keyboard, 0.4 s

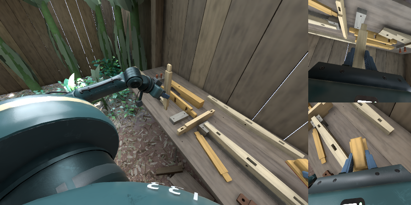R 549 443 139, -2 77 64, 100 1 2, 33. L 53 340 466, 62 67 41, -55 0 84, 29. Base. Head 42 40. Camera 579, 0 64 77, 100 0 0

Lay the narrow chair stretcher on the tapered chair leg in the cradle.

R> d83 f30 s14 e27 x33 L> x29
